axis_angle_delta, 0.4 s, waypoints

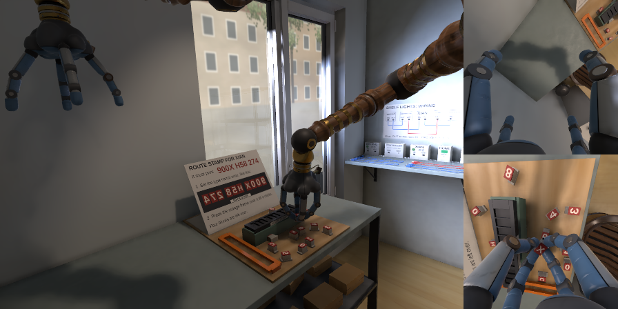R 556 -276 90, 15 -7 -99, -71 69 -16, 15, tips 0 -18 179, 22 0 179, 0 17 178, -20 1 179. L 763 340 534, 0 0 -100, 0 -100 0, 195, tips 0 110 179, 110 0 179, 0 -110 179, -110 0 179. Base. Camera 43 412 483, 78 -60 -18, -62 -78 -8

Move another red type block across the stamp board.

right position: -6.0 -1.8 -4.4; rotation: -0.06 0.11 -0.99 6.9; gripper: 0.0; thumb: 0.0 0.4 -0.2; index: -0.5 -0.1 -0.2; middle: -0.1 -0.3 -0.2; ring: 0.5 0.0 -0.2
left position: 0.1 0.0 0.0; rotation: -0.25 -0.97 -0.05 0.1
base: 0.0 0.0 0.0
